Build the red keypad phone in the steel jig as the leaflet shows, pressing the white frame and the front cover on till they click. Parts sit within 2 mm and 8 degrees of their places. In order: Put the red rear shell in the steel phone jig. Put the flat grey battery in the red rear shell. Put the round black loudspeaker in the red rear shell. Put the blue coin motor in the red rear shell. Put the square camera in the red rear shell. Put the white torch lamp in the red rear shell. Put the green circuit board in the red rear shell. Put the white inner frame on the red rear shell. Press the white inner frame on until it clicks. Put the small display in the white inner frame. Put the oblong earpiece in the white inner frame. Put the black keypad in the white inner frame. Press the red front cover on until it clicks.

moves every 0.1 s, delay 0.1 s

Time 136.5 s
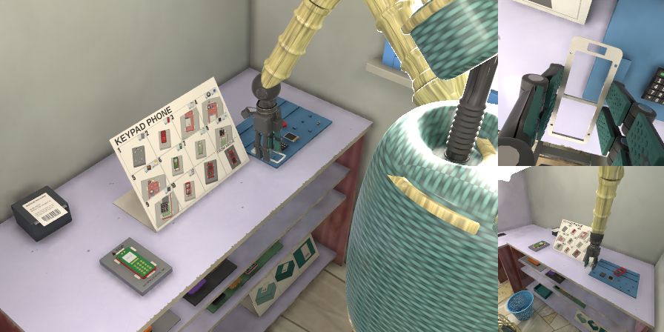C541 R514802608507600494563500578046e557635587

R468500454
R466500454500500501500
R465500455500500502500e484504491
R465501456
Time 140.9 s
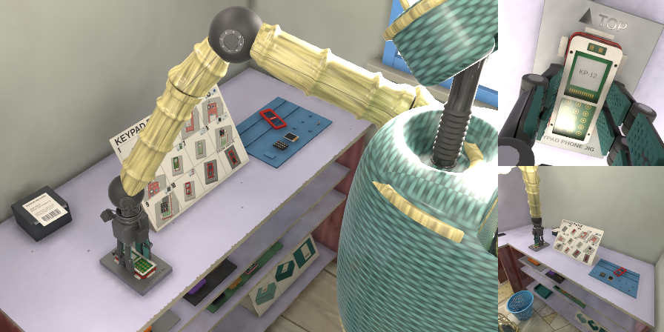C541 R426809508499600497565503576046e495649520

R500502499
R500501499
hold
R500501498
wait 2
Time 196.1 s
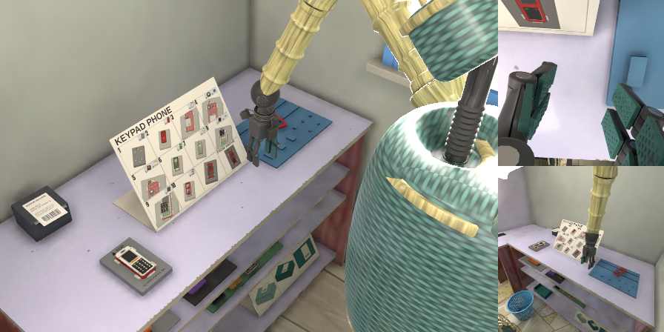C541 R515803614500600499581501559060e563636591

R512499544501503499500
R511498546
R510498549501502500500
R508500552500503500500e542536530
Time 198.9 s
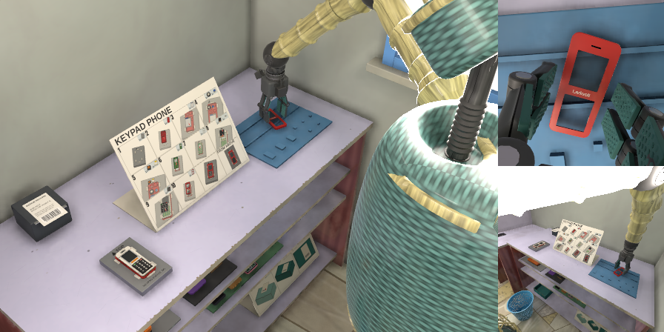C541 R523808673500600500587500550060e581663608

R499506498
R498505498
R498504498
R499503498
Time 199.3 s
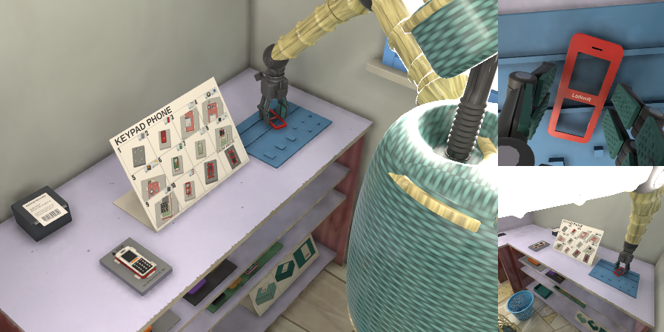C541 R523811673500600500587500550060e580664608

hold
R499500498500499500487
hold
R499501498500500500500
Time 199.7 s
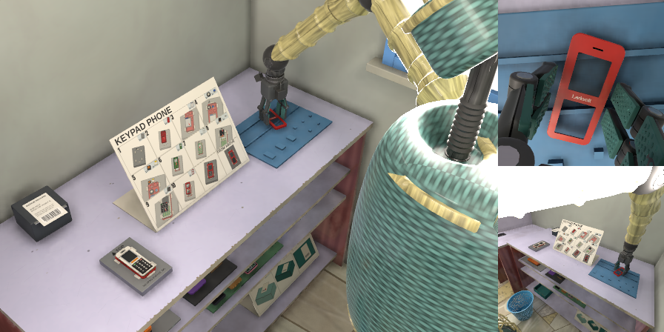C541 R523811673500600500586500550049e580665609

hold
hold
R499501498500500500496
hold
hold
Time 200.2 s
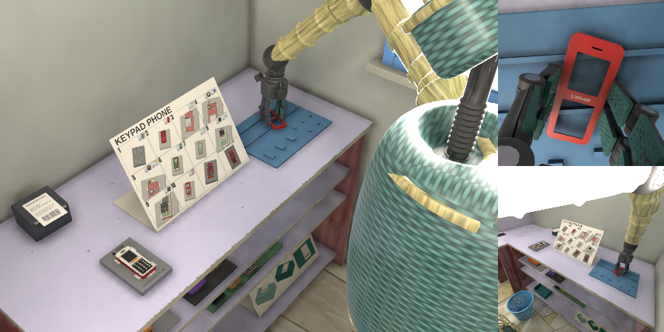C541 R523811673500600500587500550050e580665609

R499494498
R499488497500500500490
R499482491
R499482483500499500500
R497488474
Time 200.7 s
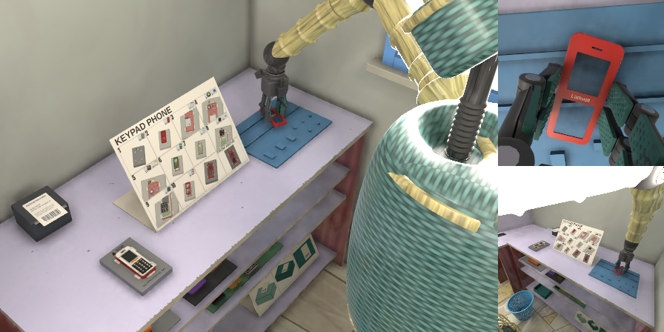C541 R523805671500600500587500550049e582658607

R497496467500498499500e511499502
R497500461
R498501456500498500500
R498500451500497500500
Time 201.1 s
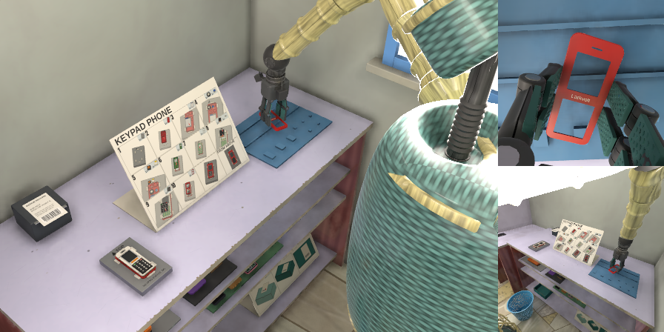C541 R522803657500600501585499552049e580649603

R497501446499497499500
R496501444499497499500e499493497
R495501444499497500500
R493500445499497500500
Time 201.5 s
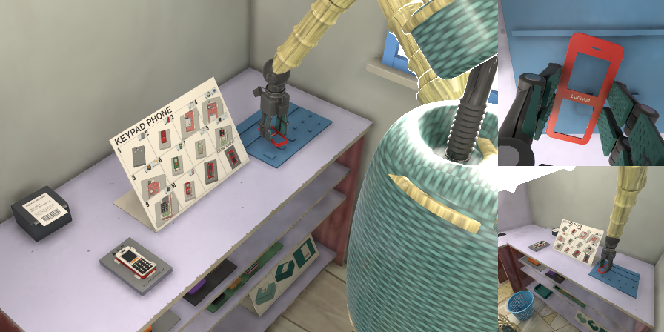C541 R522803634500600501583499556049e571639596

R490500445500497500500
R486501447500498500500
R482501448499498500500e485499492
R477500449499497499500e485501492
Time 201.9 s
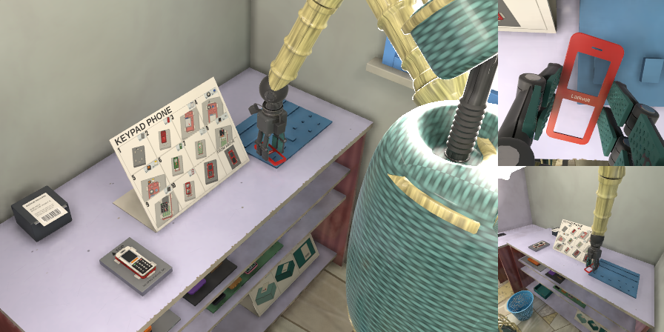C541 R517803611500600501581499559049e556633585

R473500452500497500500e482502490
R470500454500497500500e480503489
R468500455499497500500e481503489
R467500457499497500500e481504488
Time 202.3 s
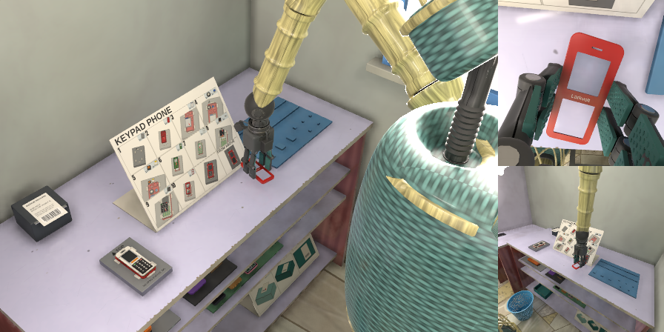C541 R505803590501600501578499562049e540631573

R466500457e482505487
R465500458500498501500e483505487
R464500459500497501500
R464500459500497500500
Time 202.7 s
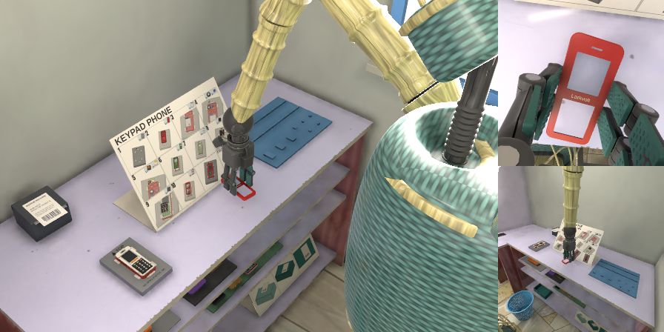C541 R490803572501600501576499565049e527631561

R464500459499497500500
R464500459499497500500
R464500460500497501500
R465500459500497501500e485507485
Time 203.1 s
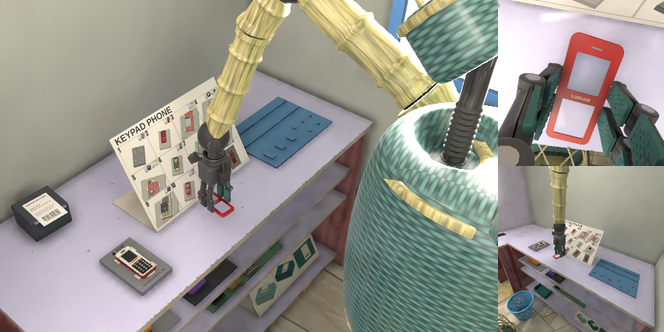C541 R473803555501600500573499569049e516633549

R465499459e487508487
R466499460500498501500e486510486
R467498462500497501500e485512484
R468497463499497501500
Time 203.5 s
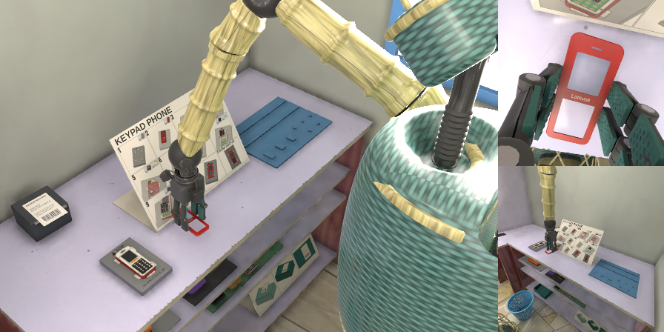C541 R456804537501600501570499571049e509635538

R467497462499497501500
R463498460500497501500
R460500461
R463501466500498500500e483524488
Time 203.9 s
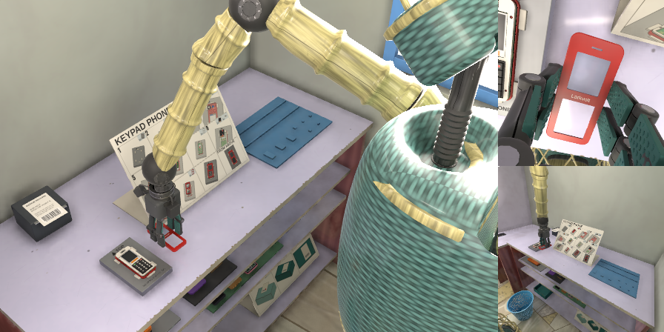C541 R441803521500600500567499574049e502640528

R469501473e486523493
R477501481500498501500e489520495
R483501483
R488502486500499501500
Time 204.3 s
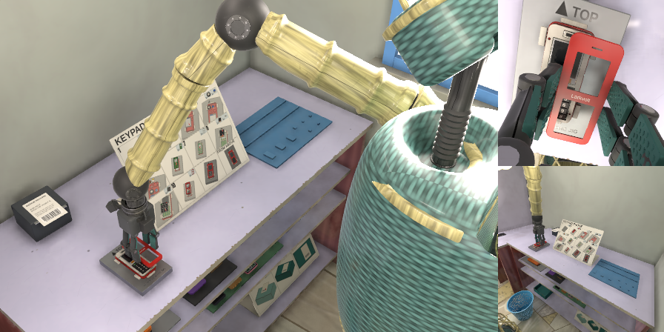C541 R428804511501600500565499576049e497645523

R492506490
R497508496
R499507499
hold
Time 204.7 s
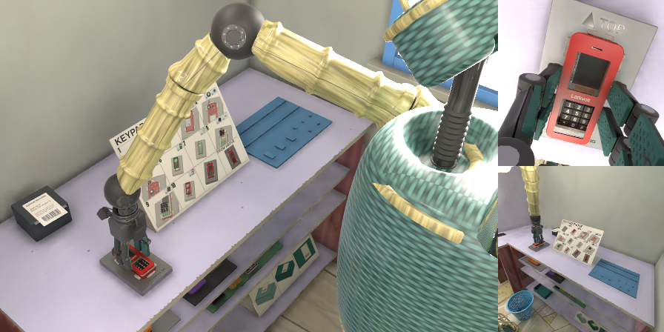C541 R425806508500600500565500576049e495649522

hold
R501500499
hold
hold
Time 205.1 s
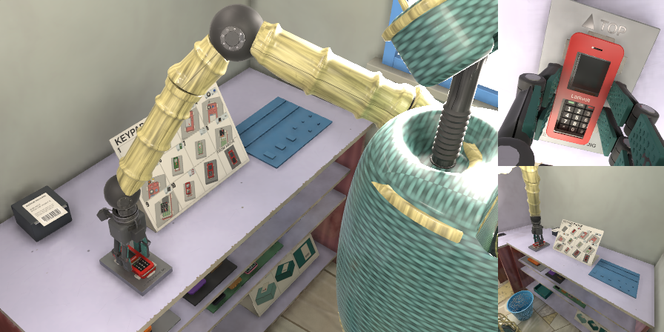C541 R424806508500600500565500576049e495649522

hold
R501501500
R502501500
R503501500
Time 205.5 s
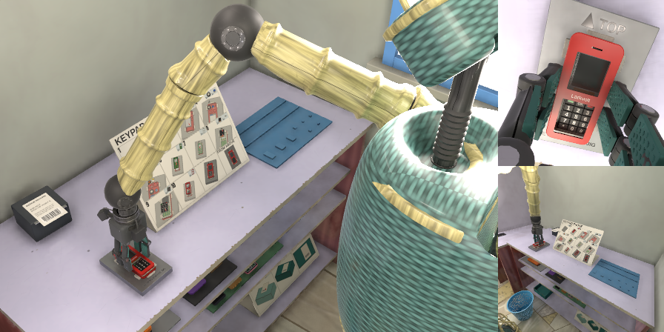C541 R425806508500600500565500576049e495649522

R502500500
hold
hold
R500501499
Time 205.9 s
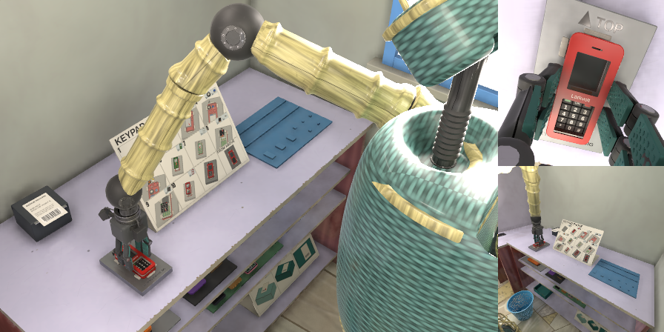C541 R425806508500600500565500576049e496648522

R500502499
R501503499
R501503498
R501502498
